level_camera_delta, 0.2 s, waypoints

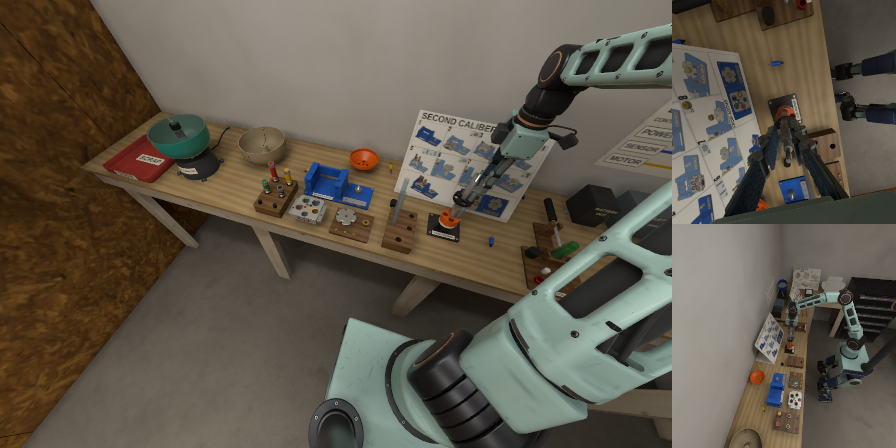R 410 448 446, -1 100 0, -31 0 -95, 23. Base. Camera 677, 0 82 57, 100 0 0

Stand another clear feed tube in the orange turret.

R500500500500500500503 B500500500
